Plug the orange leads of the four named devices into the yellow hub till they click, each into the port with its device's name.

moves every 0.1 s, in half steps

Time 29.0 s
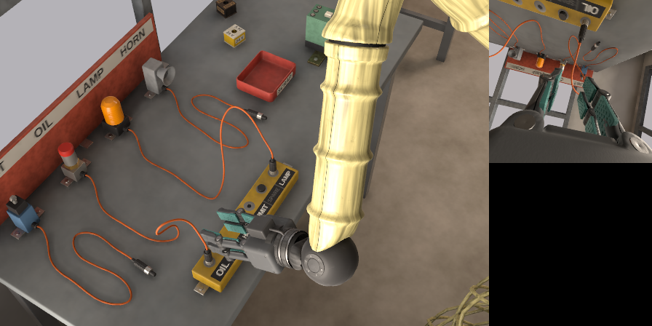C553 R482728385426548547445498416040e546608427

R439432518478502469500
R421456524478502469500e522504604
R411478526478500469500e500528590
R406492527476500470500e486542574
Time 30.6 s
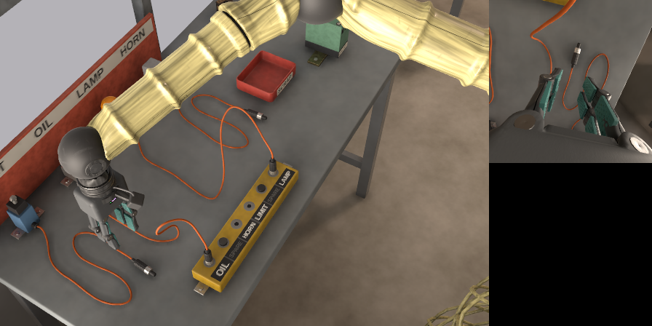C553 R430751398504600497439500421040e527660463

R516556491495500493500
R513528491
R508508494500500500500
hold
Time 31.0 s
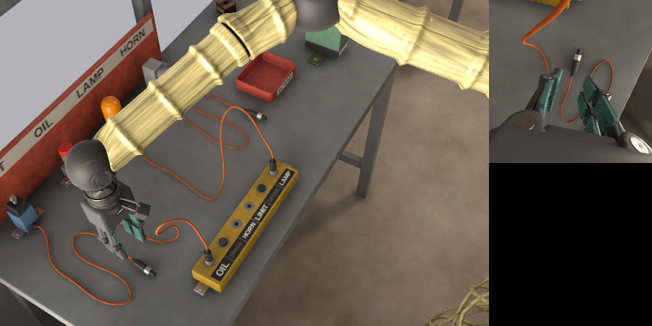C553 R432757397506600496439500421040e526664463

hold
R499508498
R500518497500498500495
R501536494
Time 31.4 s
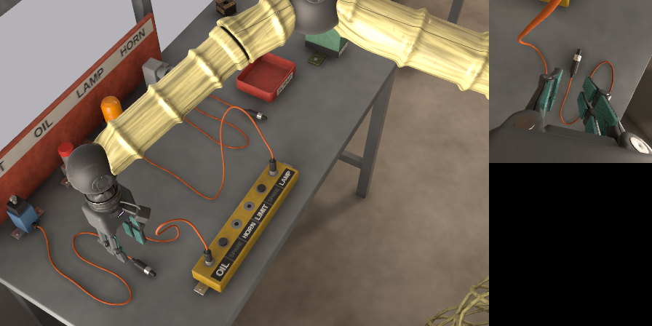C553 R432760396506600496440500420040e525665463

R501546494501498502486
R500546497501496502500
R500538497500496500484
R502530499
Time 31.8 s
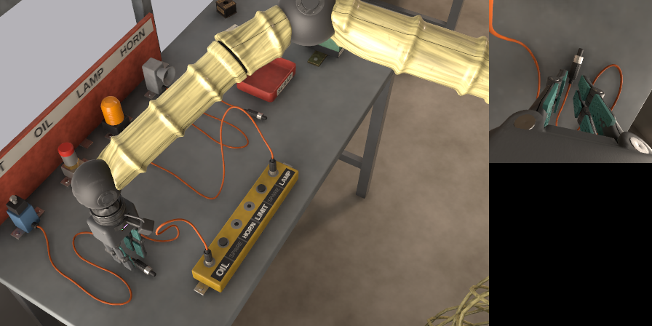C553 R432769396506600496441500419024e523671462

R500522500e498502494
R500512500e499500496
R500506497
R502504499
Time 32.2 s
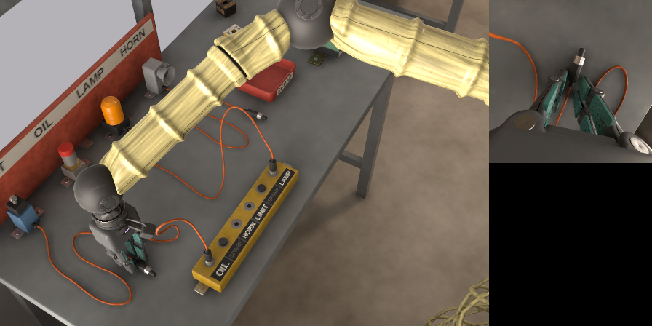C553 R432772396506600496441500419024e523672461

hold
R500498500501500502476
hold
R502500499500500500500
